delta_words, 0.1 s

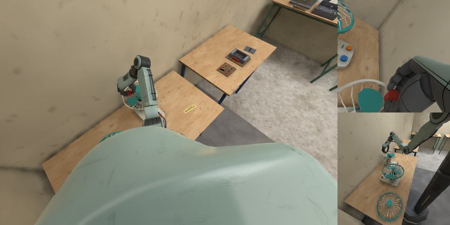R -266 698 512, -6 99 11, -97 -3 -24, 22, tips 20 34 148, 31 74 149, 8 78 150, -14 51 68. Base. Camera 975, 0 89 46, 100 0 0

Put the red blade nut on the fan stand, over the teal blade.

R right 39 down 3 away 27 tipnear 5 cw 4 tipright 2 close 15t501518495i499493498m500491497r500499501 B500500500
